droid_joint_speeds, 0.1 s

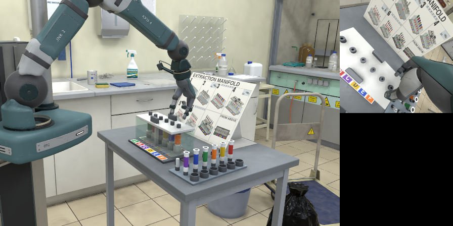R joints -56 28 98 41 -8, 344 436 164, -15 -37 -92, 42 82 -40, 33, tips 15 13 125, 15 78 126, 6 44 74. Torso joints 670. Base. Camera 827 -632 464, -43 87 -25, 89 45 3

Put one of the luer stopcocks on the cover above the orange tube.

[0.36, -0.45, 0.89, -1.04, -0.56, 0.73, 0.000, -0.027, 0.000, 0.000, 0.000, 0.000, 0.000, 0.000, 0.000, 0.000, 0.000, 0.000, 0.00]
